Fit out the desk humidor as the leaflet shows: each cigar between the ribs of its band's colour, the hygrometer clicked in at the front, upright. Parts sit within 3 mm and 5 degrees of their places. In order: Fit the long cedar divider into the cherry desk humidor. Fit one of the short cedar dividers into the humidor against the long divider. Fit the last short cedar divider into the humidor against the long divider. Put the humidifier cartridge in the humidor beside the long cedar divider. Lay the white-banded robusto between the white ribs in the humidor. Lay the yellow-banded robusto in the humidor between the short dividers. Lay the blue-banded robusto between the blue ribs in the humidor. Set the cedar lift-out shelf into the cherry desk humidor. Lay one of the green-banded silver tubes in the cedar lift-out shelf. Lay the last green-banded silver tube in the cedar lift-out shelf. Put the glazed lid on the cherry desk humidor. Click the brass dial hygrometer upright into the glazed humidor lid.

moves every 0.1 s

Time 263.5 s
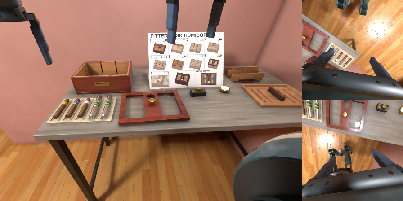C536 R522523341500600499588500548110e583490301 L429533319500600500412500453110e410490247 E472536

hold
R501505497
R503512491
R505524483
R507536475
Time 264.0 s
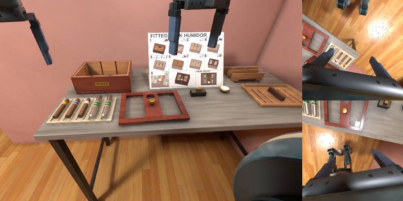C536 R524530336500600499588500548110e587492300 L429533319500600500412500453110e410490247 E472536

R508544469
R509546467501500501500
R508539472
R505528480
R502516489
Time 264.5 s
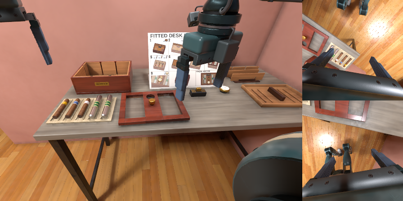C536 R528550322500600501588500547110e599503298 L429533319500600500412500453110e410490247 E472536

R501507495
hold
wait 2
B501499498
B503498493
B506496487
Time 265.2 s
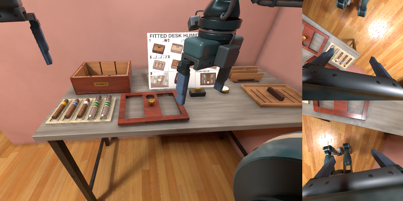C536 R528550322500600500588500547110e600504299 L429533319500600500412500453110e410490248 E472536

B509494479
B512491472
B514489465
B517487459
B520485453
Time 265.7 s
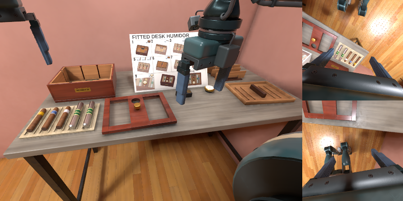C536 R528550322500600500588500547110e600503298 L429533319500600500412500453110e410490248 E472536

B522483447
B524481442
B526479437
B528477432
B530476427
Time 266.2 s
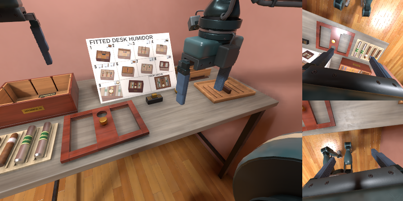C536 R528550322500600500588500547110e602504298 L429533319500600500412500453110e411490252 E472536

B531475423
B532474420
B533472418
B534471416
B535471414
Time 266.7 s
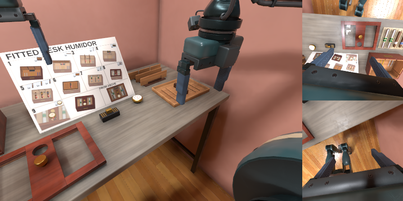C536 R528550322500600500588500547110e600504298 L429533319500600500412500453110e410490248 E472536

B535471412
B535471412
B535470412
B535471413
B535471414
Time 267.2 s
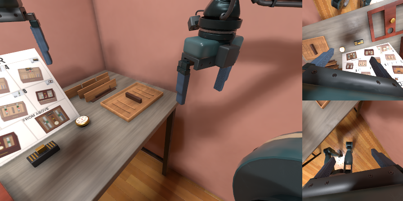C536 R528551322500600500588500547110e600504298 L429533319500600500412500453110e410490247 E472536

B534472416
B533473418
B532474421
B531475424
B529476428
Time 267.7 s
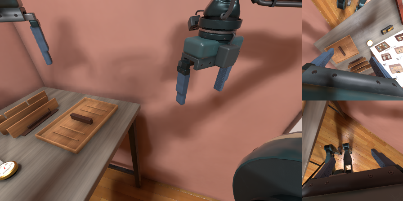C536 R528551322500600500588500547110e600504298 L429533319500600500412500453110e410490247 E472536

B527478432
B526480438
B524482443
B522483448
B519485454
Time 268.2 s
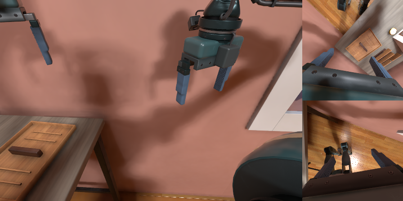C536 R528551322500600500588500547110e602504298 L429533319500600500412500453110e411490250 E472536

B516487461
B513490467
B511492473
B508494480
B506496488
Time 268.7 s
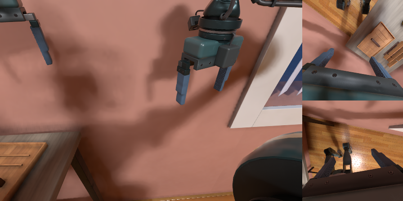C536 R528551322500600500588500547110e600504298 L429533319500600500412500453110e410490247 E472536

hold
hold
hold
hold
hold
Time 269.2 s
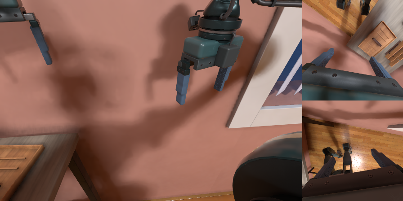C536 R528551322500600500588500547110e600503298 L429533319500600500412500453110e410490247 E472536

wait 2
E506500
E524502
E554505
E587508
E618510
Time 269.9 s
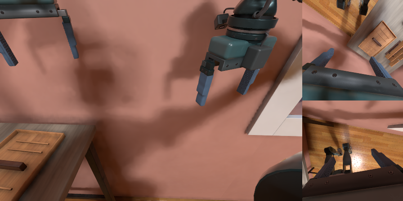C537 R544550315500600500595500531110e611503280 L446532330500600500405500469110e415490263 E482537

E641512
E654513
E655513
E645512
E624510
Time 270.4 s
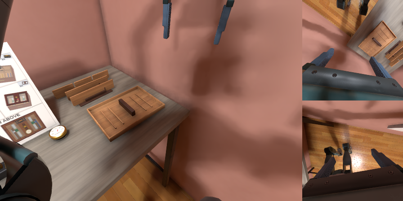C541 R591549260500600500590500456110e615502188 L531531338500600500410500544110e462489312 E526540

E594508
E558505
hold
hold
hold
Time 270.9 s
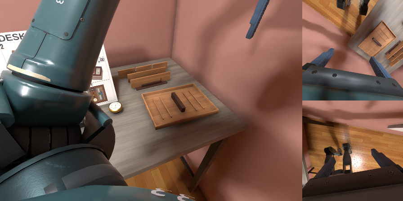C542 R596548228500600500571500429110e595501153 L565530322500600500429500571110e491488320 E545542

hold
hold
hold
L495503506500495500460
L489507513500489500460
L481512523500481500460
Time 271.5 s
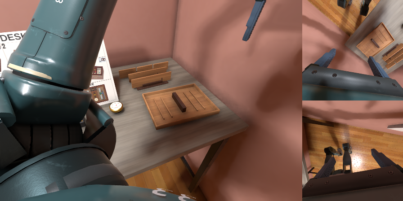C542 R596548228500600500570500429110e594501152 L563532325500600500422500563095e489488321 E545542

L476515530500475500460
L472518535500470500460e473501513
L471519537500469500460e472505515
L470520537500468500460e472512520
L470520538500468500467e472518523
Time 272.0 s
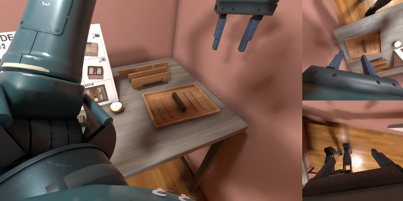C542 R596548228500600500570500429110e594501152 L549541342500600500402500519054e475491330 E545542

L470520538500468500500e473521522
L470519538500469500500e475521519
L470520537500469501500e476521516
L470519537500468501500e477520514
L470520538500468500500e478521513
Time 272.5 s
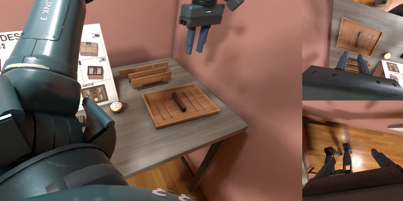C542 R596548228500600500570500429110e594501152 L532552364500600500410500457030e462502339 E545542

L470519538500468500500e479520511
L470520537500468500500e482518509
L470519537501468500500e484520509
L470520538501469500500
L470520538500469500500
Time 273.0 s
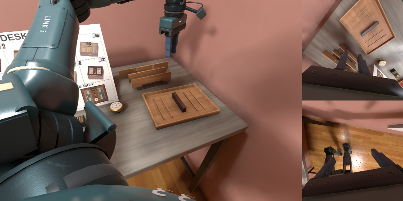C542 R596548228500600500570500429110e595501152 L516563384500600500448500415030e453513344 E545542

L470519537500468501500e493517506
L470519537500468501500
L469520537500468500500
L469520538501469500500
L470519538501469500500
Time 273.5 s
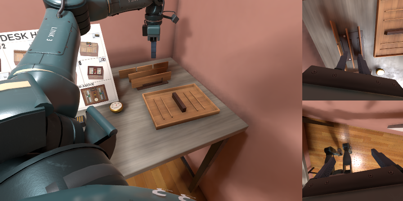C542 R596548228500600500570500429110e595501152 L500573403500600500503500400030e450520347 E545542

L472520536500470500500e509517506
L476522530500475500500
L482524522500481501500
L491520512501490501500
L498515504501497500500
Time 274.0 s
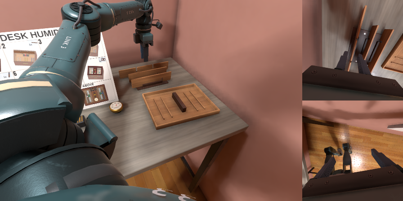C542 R596548228500600500570500429110e594501152 L491584415500600499537499407030e455528349 E545542

L500508500
hold
hold
hold
hold
L500506497
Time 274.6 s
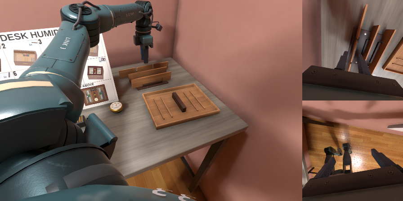C542 R596548228500600500570500429110e594501152 L491585415500600500537500407030e454529349 E545542

L499514495
L499521496
L500523498
L500519500
L500512500
